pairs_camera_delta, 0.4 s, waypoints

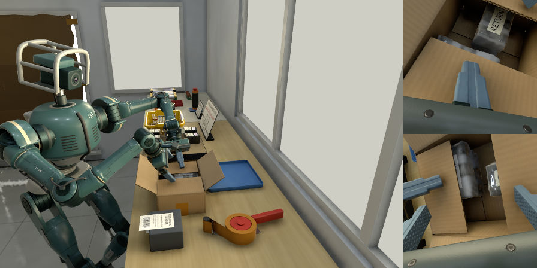R -124 137 1128, 37 59 72, 15 73 -67, 110. L -88 141 1234, 26 86 -43, -95 14 -29, 0. Base. Camera 690, -1 -93 -36

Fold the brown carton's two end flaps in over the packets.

R: position x=-1 y=+18 z=+17 rotation rx=-14.3 ry=+0.9 rz=-1.9 | L: position x=+0 y=+2 z=+3 rotation rx=+0.3 ry=-0.1 rz=+0.1 | base forward=+0 left=+0 turn_left=+0.0
